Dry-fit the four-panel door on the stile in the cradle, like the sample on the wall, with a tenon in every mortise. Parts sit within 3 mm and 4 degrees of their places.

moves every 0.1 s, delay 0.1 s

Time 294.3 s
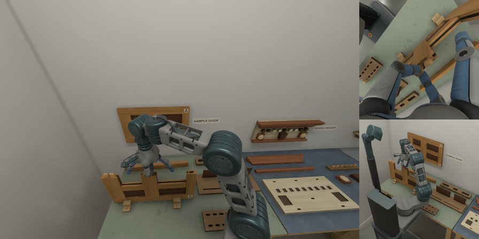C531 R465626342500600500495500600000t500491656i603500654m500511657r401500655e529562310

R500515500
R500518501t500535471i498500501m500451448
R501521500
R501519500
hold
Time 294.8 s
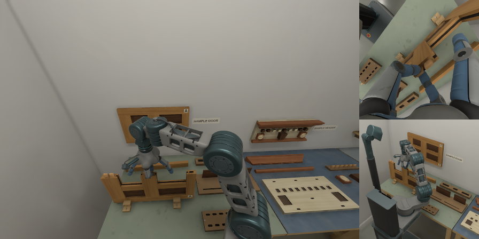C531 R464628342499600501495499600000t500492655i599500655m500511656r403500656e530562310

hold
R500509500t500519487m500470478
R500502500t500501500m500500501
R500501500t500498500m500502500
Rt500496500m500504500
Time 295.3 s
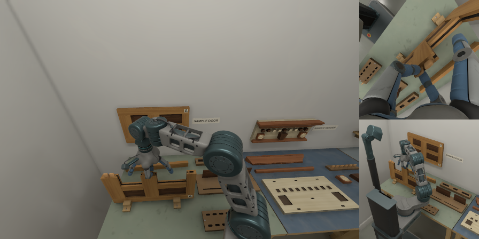C531 R465627341500600500495500600003t500490656i599500656m500512657r403500656e530562310

Rt500489500i507500496m500509499r492500496
R500499500t500485501i515500491m500512499r485500491
R500490500t500489501i518500488m500509500r485500491
R501481500t500495501i514500490r486500491e501500499
R506475497i512500490r489500492e506498496
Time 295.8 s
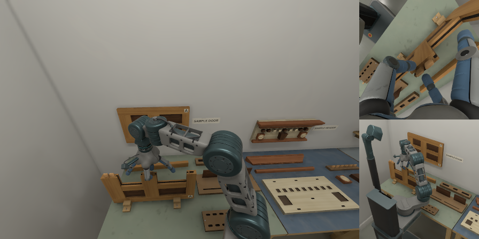C531 R465625341500600500495500600029t500476657i613500647m500524657r389500648e530562310

R514475492t500500501i508500494r491500493e514494494
R526491484r492500493e528487488
R537511477i503500498e539487480
R542521474e543489478
R543522474i501500499
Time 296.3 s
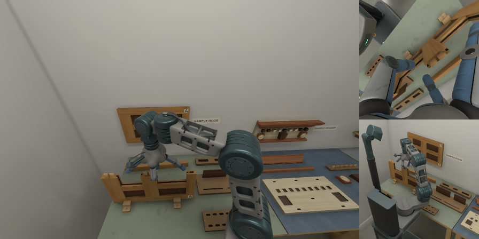C531 R480623332500600501495499600030t500476658i623500639m500524657r377500638e545556302

R542522475
R542521475
R542521475
R542522475499500500500
R542523477498500500500
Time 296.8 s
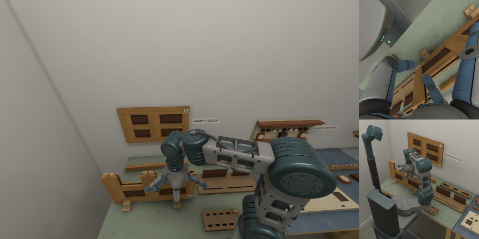C531 R500633320500600501495499600030t500476658i624500638m500524657r376500638e567554289

R544523481497500500500
R545523486496500499500
R546524490496500499500
R546525496495501499500e511499474
R546525502495500499500
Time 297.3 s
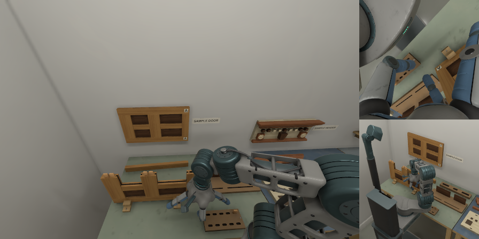C531 R524646311500600495495505600030t500476658i624500638m500524657r376500638e580554276

R546525507495500500500
R545525512494500500500
R545525514494500499500
R545525514495500499500
R546525515496500499500
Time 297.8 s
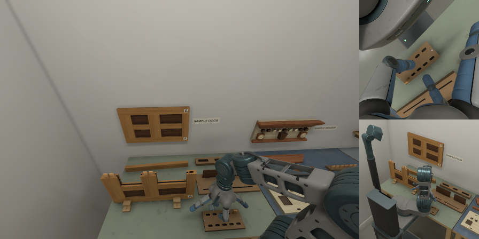C531 R549660316500599484494516599030t500476658i624500638m500524657r376500638e576554276

R545525515497500499500e498505520
R543524514e502508521
R539523512499500498500e504509523
R526522509
R512519506
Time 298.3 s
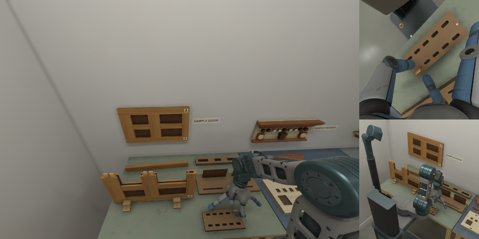C531 R572675322500598479495521598030t500476658i624500638m500525657r376500638e577558288

R504511503
hold
hold
R500500501500500500500
hold
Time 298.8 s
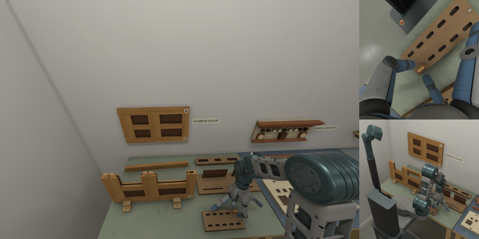C531 R573678323501598479495521598030t500476658i624500638m500525657r376500638e577559290

hold
R499504500t500505500m500496501
R499508500
R499510500t500505500
R499510500t500505500m500495500
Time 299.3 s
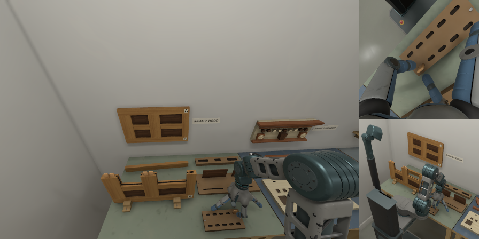C531 R573680323501598479495521598023t500480658i624500638m500522658r376500638e577560293

R500508500t500505500m500494500
R500505501t500505500m500494500
R500502500t500506500m500494500
R500501500t500505500m500494500
Rt500506500m500494500
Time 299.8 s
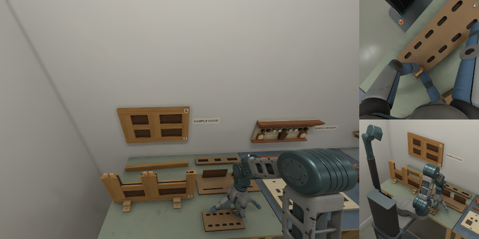C531 R573683323501598479495521598008t500487658i624500638m500514658r376500638e576561295

Rt500502499m500498499
Rt500516490i498500501m500476484r501500501
Rt500529477i496500504m500458463r503500503
Rt500536468i493500506m500449445r506500505
R500498499i493500505m500450446r507500505
